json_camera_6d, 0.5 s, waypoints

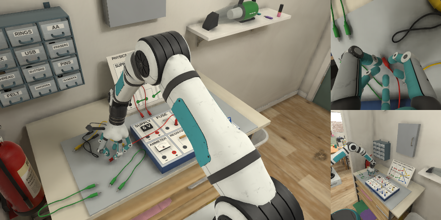R -216 177 995, -19 88 43, 60 -24 77, 36, tips 0 -26 133, 22 -8 144, 15 21 132, -15 21 133, -22 -7 143. Base. Camera 811, 1 -77 -63
{"arm": {"position": [-0.216, 0.177, 0.995], "rotation": [-0.778, -0.402, 0.483, 0.598, -0.239, 0.765], "gripper": 0.036, "thumb": [0.000, -0.026, 0.133], "index": [0.022, -0.008, 0.144], "middle": [0.015, 0.021, 0.132], "ring": [-0.015, 0.021, 0.133], "little": [-0.022, -0.007, 0.143]}, "base": [0.000, 0.000, 0.000]}

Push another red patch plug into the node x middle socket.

{"arm": {"position": [-0.217, 0.186, 1.003], "rotation": [-0.778, -0.402, 0.483, 0.598, -0.239, 0.765], "gripper": 0.036, "thumb": [0.000, -0.027, 0.133], "index": [0.017, -0.006, 0.142], "middle": [0.015, 0.022, 0.132], "ring": [-0.015, 0.021, 0.133], "little": [-0.019, -0.006, 0.141]}, "base": [0.000, 0.000, 0.000]}
